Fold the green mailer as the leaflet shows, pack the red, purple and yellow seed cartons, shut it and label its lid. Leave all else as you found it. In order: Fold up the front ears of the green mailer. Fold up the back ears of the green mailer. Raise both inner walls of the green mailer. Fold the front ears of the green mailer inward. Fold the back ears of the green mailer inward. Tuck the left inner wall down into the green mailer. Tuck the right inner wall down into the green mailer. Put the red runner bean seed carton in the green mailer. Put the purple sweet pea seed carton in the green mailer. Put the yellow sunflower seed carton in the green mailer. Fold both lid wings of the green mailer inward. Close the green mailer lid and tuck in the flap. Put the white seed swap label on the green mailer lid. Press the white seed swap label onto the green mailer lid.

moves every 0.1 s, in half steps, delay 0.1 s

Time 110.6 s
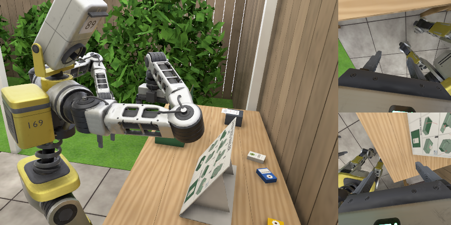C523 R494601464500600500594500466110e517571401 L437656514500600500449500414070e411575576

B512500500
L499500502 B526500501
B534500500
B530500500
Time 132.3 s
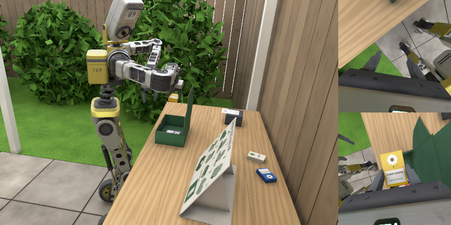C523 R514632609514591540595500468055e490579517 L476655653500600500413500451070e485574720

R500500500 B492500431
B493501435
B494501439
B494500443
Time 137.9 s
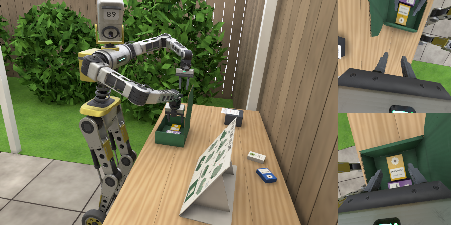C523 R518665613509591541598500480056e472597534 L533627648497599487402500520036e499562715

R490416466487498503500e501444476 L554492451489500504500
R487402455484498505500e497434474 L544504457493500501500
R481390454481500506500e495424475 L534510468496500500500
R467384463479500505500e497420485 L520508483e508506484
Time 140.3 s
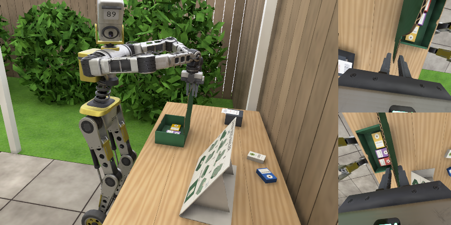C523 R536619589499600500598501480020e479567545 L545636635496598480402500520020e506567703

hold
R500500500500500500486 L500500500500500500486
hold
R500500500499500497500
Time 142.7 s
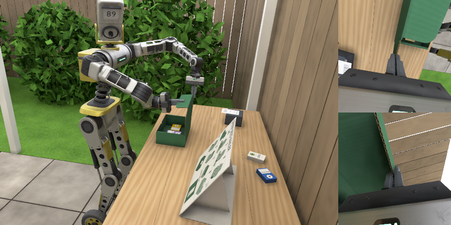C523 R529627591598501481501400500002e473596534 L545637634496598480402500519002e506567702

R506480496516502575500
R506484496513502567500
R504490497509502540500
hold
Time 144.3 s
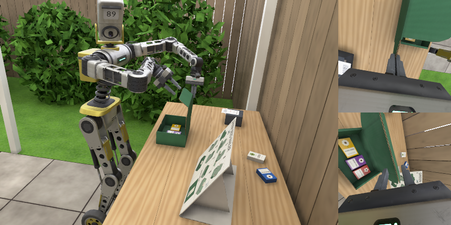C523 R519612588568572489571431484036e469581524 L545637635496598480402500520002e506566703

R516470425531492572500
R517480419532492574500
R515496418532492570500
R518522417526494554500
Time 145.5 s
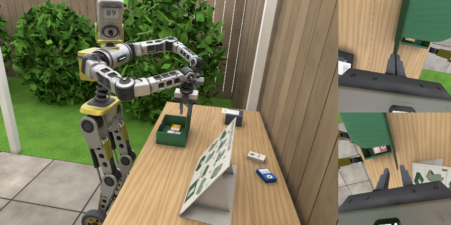C523 R528632553504598521598500480024e460589515 L545637634496598480402500520002e507566703

R501532507500500500496
R502520505
R501508503500500500494
hold
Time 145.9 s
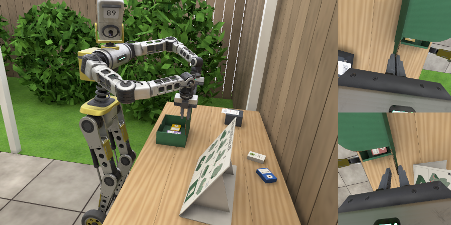C523 R529637554504598521598500480014e460591516 L545637634496598480402500520002e506566703

hold
hold
R500500500500500500486
hold
hold
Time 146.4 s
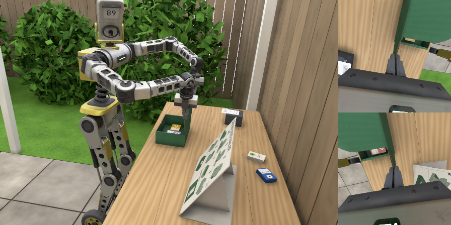C523 R529637554504598521598500480002e460591516 L545637634496598480402500520002e507566703

hold
R496500500500510500500 L496500500500490500500
R489500504500526500500 L488500501500474500500
R480500508500548500500 L479500501500452500500
R472500515500572500500 L468500497500428500500
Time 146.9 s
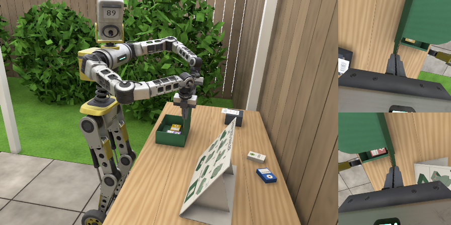C523 R527637554507598520594500467002e457592513 L544637635499598479400500506002e505565705

R469500522500588500500 L462500492502412501500e491472509
R472500528499592502500 L463500484501408503500e497468492
R477500533501592503500 L466500478501408503500e504468475
R482500536502590501500e512520515 L469500473500410500500e509470460
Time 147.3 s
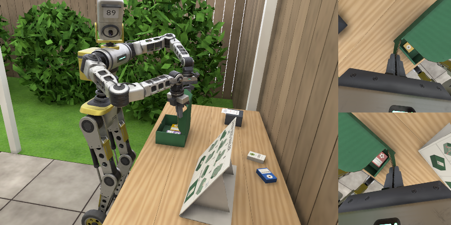C523 R521637559518598511554500416002e454594511 L536637633512598483417500444002e504559705

R486500540501590498500e521520524 L471500469498410499500
R491502540502588496500 L474502467497412496500
R494504538502578492500 L481504468496420494500
R494506530501562489500 L481506475496438491500
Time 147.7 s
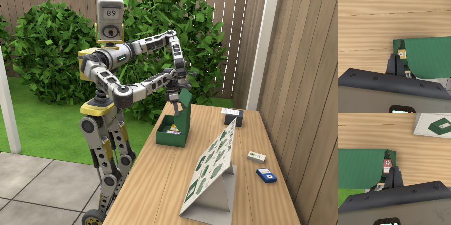C523 R518637567523597497490499400002e459598517 L530637626523597494471501404002e507554693

R486508522502538483500 L479508485494462486500
R475514514497518474500 L472516497492482476500
R461526511491504460500 L462528508493494461500
R454538510488498449500 L454540510493500452500
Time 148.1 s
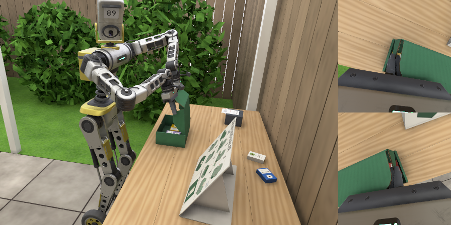C523 R514640571538592489465503406002e456603516 L525640624540592495494497400002e508554689

R453544508489496447500 L454548510492500449500e526584462
R458548508489498447500e443558493 L458552508490500450500e526634466
R464552509489500447500e445564503 L463556506488500449500e513660466
R471554508489500447500e450558510 L468560506490500450500e493666470
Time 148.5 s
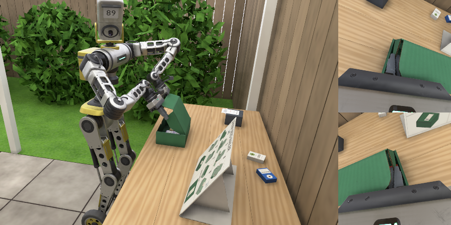C523 R504650573572568482469508405002e443615514 L516649626574567488491492401002e512579681

R478556504489500447500e458552517 L475562505490500450500e473660477
R484550505490498454500e468544519 L479556505491500455500e463632488
R491530504492496471500e484524514 L487538504496500473500e471580499
R497512501493496487500 L494520504504504488500e486534506
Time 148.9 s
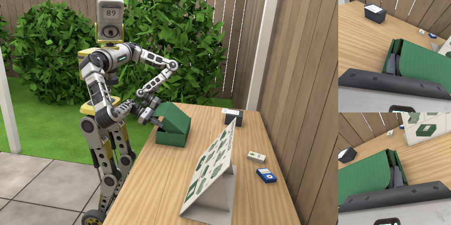C523 R500661574591536479473512404002e436624517 L511660627593535484488488401002e506606677

R499504497490494497500 L498510504509506496500e496510512
R502500496490494502500 L500506504511506501500e498502513
R503498499
L499506502504502502500
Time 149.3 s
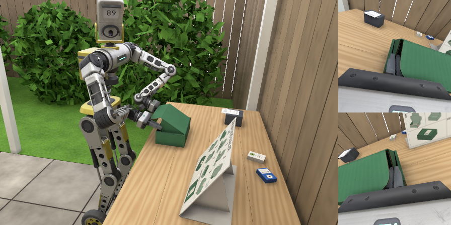C523 R499662574592533480476507403002e436624517 L511661628593531483484493401002e506608679

hold
hold
L500500500500500500500
hold
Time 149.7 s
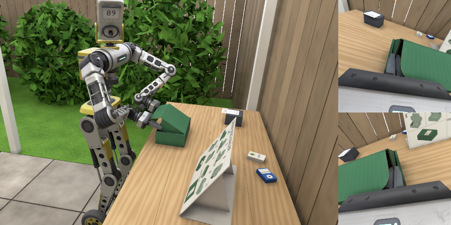C523 R499662574592532480476507403002e436624517 L511661628593531483484493401002e505608679

hold
hold
L500500500500500500500
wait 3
R503498499498500499512 L500500500500500500512
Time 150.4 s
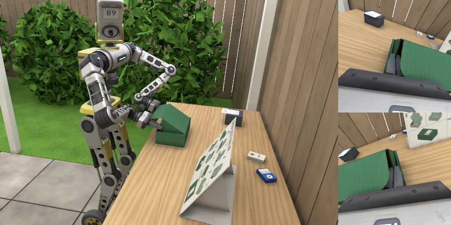C523 R499662574592533480476507403002e436624517 L511661628593532483485493401002e505608679

hold
hold
hold
R500498500499500502504 L498500499500502500504
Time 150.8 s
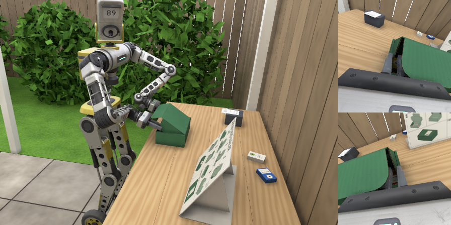C523 R499662574592532480476506403014e436624517 L510661628593532483485493401014e505608679

R492494503498498504500 L490498502504502502500e499504511
R479488503498498504500 L479494505506502505500e491514522
R459480506498498504500 L458484508504502504500e470546554
R443472511497498505500 L451474513503502504500e443570581
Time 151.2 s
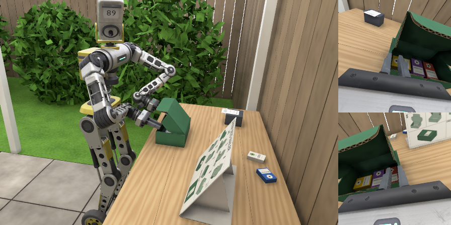C523 R494659575592535481478505403018e435623516 L505659628592535482483495402018e502613685

R443472511486494520500 L485470537499500502500e447540603
R453476514472484533503 L530470560496500498503e459490620
R478474538460474543500 L560472568496500507500e463452634
R500470563458470548500 L568474566498502517500e469424623
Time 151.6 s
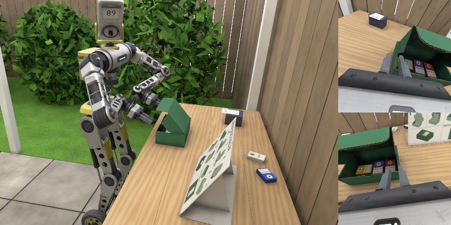C523 R485653579584551483490483402021e438623517 L509653639591538482484494402021e492613710

R505474556467474539500 L551480546500502518500
R501482534481482524500 L528488525501502516500
R496490521488488514500 L516492513500502513500
R497490519491490513500 L515494514501500512500
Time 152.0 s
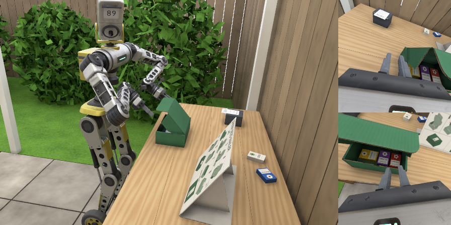C523 R485649588574565485511465407021e449623526 L517650647585549481483491402021e489601723

R499490520491490513500 L517496515501500512500
R497490519491488513500 L518496514501502512500
R496490521491488513500e530486520 L516494513501502512500
R497488528494486512500e568440521 L515494514501502512500
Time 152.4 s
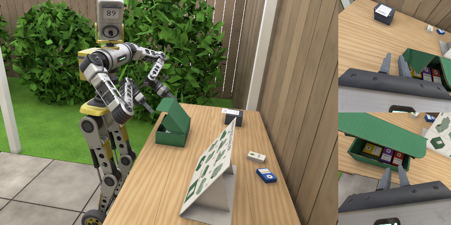C523 R484647593568572486523461411021e455621530 L521649650580556481483491402021e487595728

R495486522488484514500e596392524 L519494516502502514540
R483478520479474528500e577404526 L530492515503502529540
R473466527476462539500e545440525 L540488514506504541540
R469460525476454542534e532446516 L542484506505506547540
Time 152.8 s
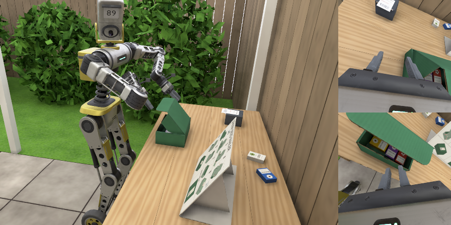C523 R481641598556582489548457424021e471603536 L527647653567572481483490402061e484586732

R471462508479452541500e525418495 L539486493506508550540
R474464494483450543500e514392473 L537486481508508551540
R480464481487448543500e493394452 L540486471509508556540e558484444
R491466473490446542500 L541486463512510560522e567496426
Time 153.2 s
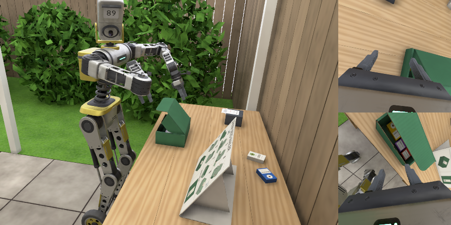C523 R475633598532595494584469455055e473583531 L537644650533593483482489402101e493580725

R523470480494454535500 L526504439511508548500e569504407
R557476493497466523500 L509528420509506531500e564508400
R576478500500482513500 L504542412509502518500
R581476503 L506542413511500510500
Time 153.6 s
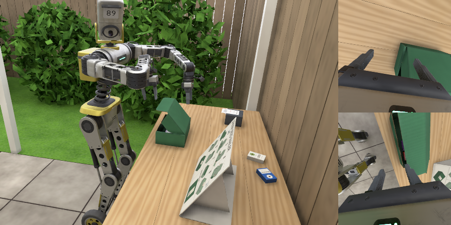C523 R485627596514599497597486480055e471578526 L541648634506599489480491402109e506582704

R581478503500498500500 L509540412510500507500
R577486503 L509542417509500505500
R568500503 L508538423508500502500
R555516501 L506532431508500502500
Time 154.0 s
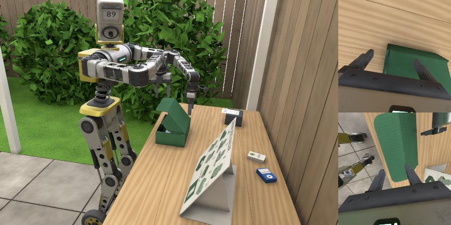C523 R502624596513599498597487481055e473577530 L542656615502600497480497402109e512587681

R533526501e507504508 L504526444505500503500
R515528501 L505520455504500502500
R504520500 L504514475
hold
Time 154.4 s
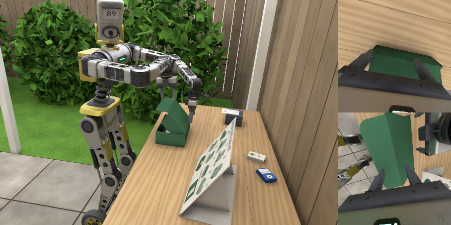C523 R507629597513599498597487480055e474578531 L543661606500600500480500402109e511590668

hold
hold
hold
hold
R504518500 L499518502
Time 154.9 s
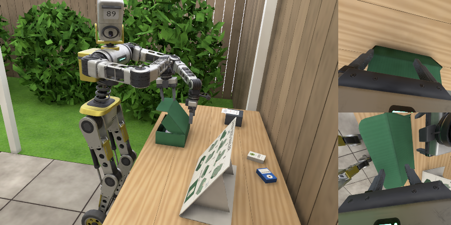C523 R507630596514599498597486480055e474578531 L543661606500600500480500402109e511590668

R506538501500498500497 L498536504500498500500
R499546502499498497500 L496542503
R493546501497498492500 L497536501e495512493
R487546503498500490500 L500524500
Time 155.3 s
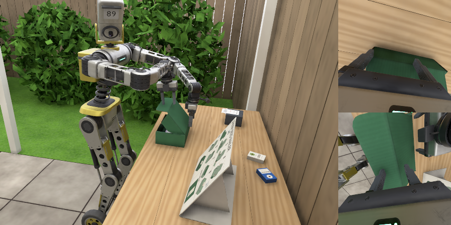C523 R507637597515599497597484481052e473583531 L543668606500600500481500402109e510594667

R488546501498500490500 L500514500
R490548502498500490500 L500508500
R491546500497500487495
R496536500494500472500
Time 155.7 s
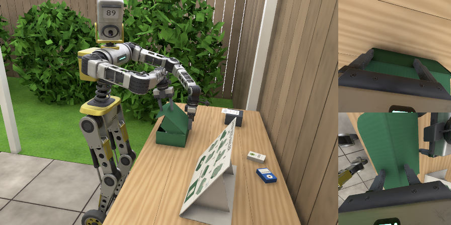C523 R504647597523597496596477482051e472588530 L543671606500600500481500402109e510595667

R503524499491500455495
R505516498491500451500
R508510497490500453496
R510508498491502460500
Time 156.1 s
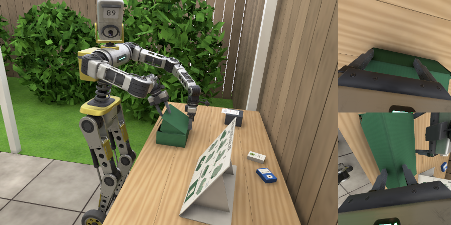C523 R504652597551585490584448484040e473592532 L543671606500600500481500402109e510594667

R510506498494502468500
R505506498497500476500
R503508499497500483500
R500516500497500487500
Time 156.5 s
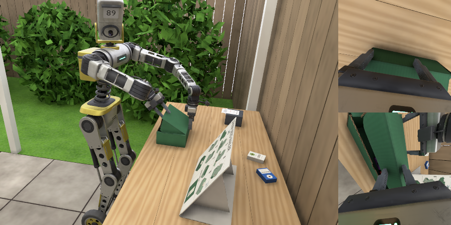C523 R505653597569571487570430486040e473596535 L543671606500600500482500402109e510594667

R497522501497500487500
R496524500496500489500
R496522500497500492500
R496518500
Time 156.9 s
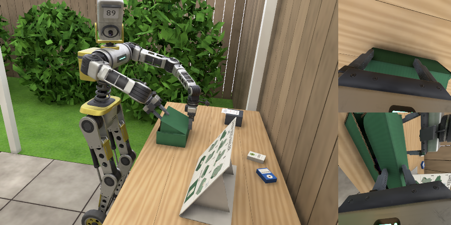C523 R503658597575565486564424488040e473600537 L543671606500600500482500402109e510594667

R493512501
R496506500499502502500
hold
hold
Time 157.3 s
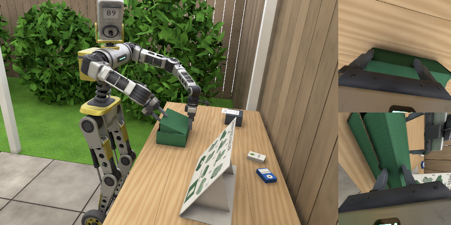C523 R502660598575565485564424488040e473601538 L543671606500600500482500402109e510594667

R490510502503498515522
R479522503506498528533e496494487
R474528503506500528500e496498489
R479526505504500522500
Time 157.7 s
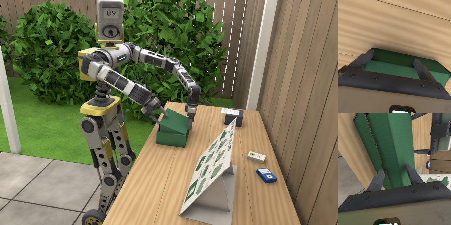C523 R499663598566574488573433486073e472601536 L543671606500600500481500402109e510595667

R483528503502500519500
R487528503503500513500
R493526501
R497522501501500503503
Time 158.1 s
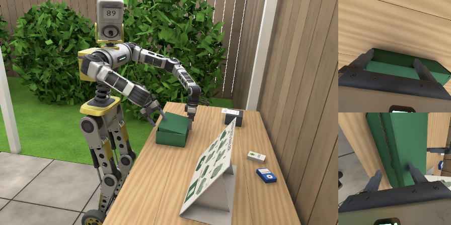C523 R496668599557581489580442485073e471603536 L543671606500600500481500402109e510595667

R500520500
R500516500
R500510500
R500508500
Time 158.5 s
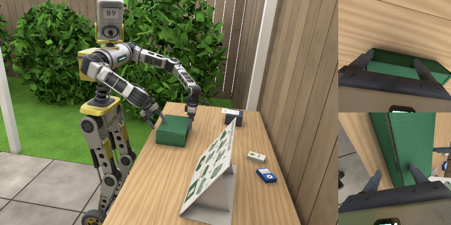C523 R496672599557582489580442485077e470605536 L543671606500600500481500402109e510595667

hold
hold
hold
R500486500 L504486500
